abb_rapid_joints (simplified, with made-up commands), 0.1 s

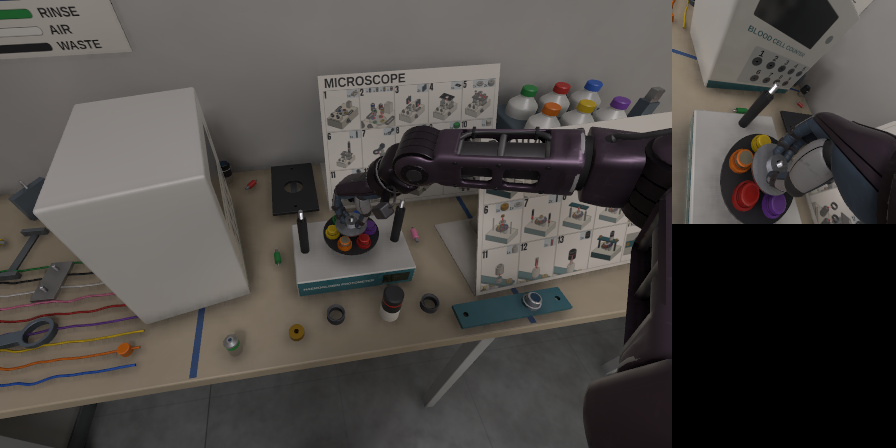R joints 96 52 -108 107 78 -41 19, 517 -129 128, 0 0 -100, 74 67 0, 17, tips 13 24 104, 20 53 105, 6 54 105, -8 34 50, -18 33 45. Torso joints 643. Base. Head -12 48. Camera 128 -19 563, 65 -14 -74, -21 -98 0
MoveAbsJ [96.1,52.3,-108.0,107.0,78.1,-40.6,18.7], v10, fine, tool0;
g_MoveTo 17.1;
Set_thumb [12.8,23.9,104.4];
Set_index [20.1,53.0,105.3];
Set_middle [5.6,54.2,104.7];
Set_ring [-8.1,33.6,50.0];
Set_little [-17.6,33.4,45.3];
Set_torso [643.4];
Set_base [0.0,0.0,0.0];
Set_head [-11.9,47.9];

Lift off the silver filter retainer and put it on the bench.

MoveAbsJ [97.6,52.6,-107.1,107.5,79.8,-42.2,18.0], v80, fine, tool0;
g_MoveTo 2.5;
Set_thumb [13.7,34.9,100.7];
Set_index [19.0,46.4,103.6];
Set_middle [5.4,49.6,103.0];
Set_ring [-8.2,33.7,49.3];
Set_little [-17.4,33.3,44.5];
Set_base [0.0,-0.1,0.0];
